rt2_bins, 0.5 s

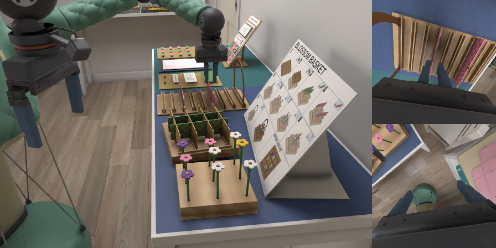R 645 -361 267, 0 0 -100, 0 -100 0, 110. L 772 328 91, -1 0 -100, -93 -36 1, 19. Camera 985 -756 516, -24 84 -48, 96 26 -3

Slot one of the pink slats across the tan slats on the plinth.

0 128 128 128 128 128 128 0 128 129 121 128 127 127 211
